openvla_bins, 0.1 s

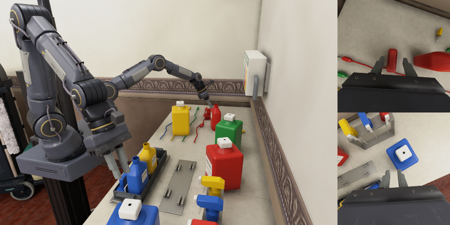R -127 159 559, 34 93 11, -60 31 -74, 20. L 297 -52 1463, 52 80 28, -5 36 -93, 52. Base. Camera 593, -4 -93 -35

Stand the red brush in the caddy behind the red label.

128 128 128 128 128 128 47 129 129 129 128 128 128 121 128 128 128
